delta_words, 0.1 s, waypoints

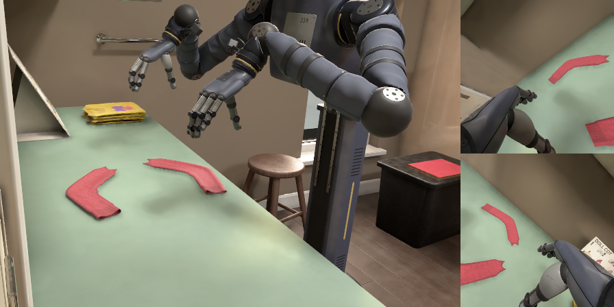R -204 260 1297, 0 100 0, -85 0 -53, 96, tips 15 -12 123, 21 106 124, 4 106 125, -13 107 122, -28 104 102. L -16 278 966, 0 100 0, 85 0 53, 96, tips 15 12 123, 21 -106 124, 4 -106 125, -13 -107 122, -28 -104 102. Base. Camera 639, 2 33 94, 100 -6 0

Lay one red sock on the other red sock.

R right 2 up 1 away 2 tipaway 0 L right 2 up 1 away 2 tipaway 0 B523500503
